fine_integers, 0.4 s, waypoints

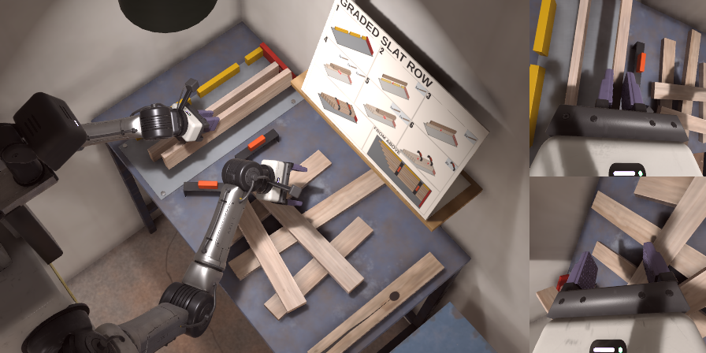R 651 -70 143, 66 -33 -68, -69 -62 -37, 73. L 592 207 148, 76 -9 -64, 1 -99 16, 16. Camera 171 -643 1800, 24 35 -91, 79 -61 -3
65093,-6967,14332,-25115,13580,-12415,7250,59187,20735,14767,27230,1140,12639,1650

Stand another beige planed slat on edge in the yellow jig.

63855,-12101,12491,-25850,18044,-12813,7250,61021,24534,13043,28474,152,13295,752
